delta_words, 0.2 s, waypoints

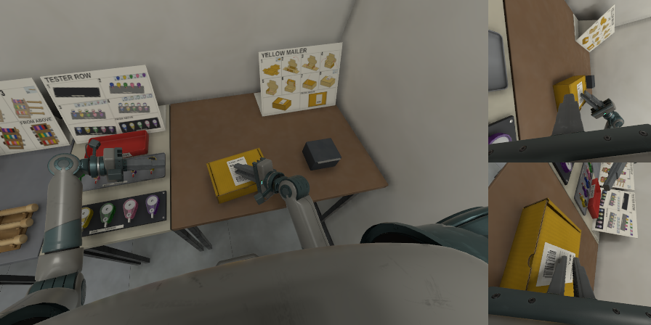R -21 662 384, -65 52 56, -20 -82 53, 14. L -301 608 373, 85 42 31, 40 -91 15, 0. Base. Head -12 58. Camera 764, 0 85 53, 100 0 0

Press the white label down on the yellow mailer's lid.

R right 7 up 16 near 18 tipaway 0 open 1 L away 1 B500500500
